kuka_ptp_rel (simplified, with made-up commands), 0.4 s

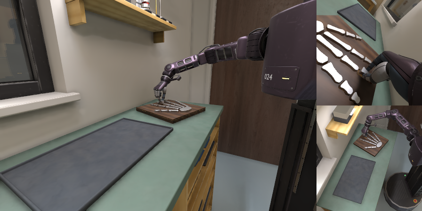R joints 89 83 -109 70 135 -55 -75, 431 -482 51, 1 0 -100, 74 67 1, 2, tips 14 29 105, 14 50 106, 5 37 59, -8 34 52, -18 33 47. Torso joints 630. Base. Camera 456 416 260, -1 -97 -26, -100 1 -2

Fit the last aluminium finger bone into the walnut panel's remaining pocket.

PTP_REL {A1 -2.21, A2 -0.88, A3 -0.12, A4 -1.57, A5 2.95, A6 0.50, A7 -3.64}
GRIP(0.0)
SET_thumb({thumb_x -1.6, thumb_y -0.2, thumb_z 0.1})
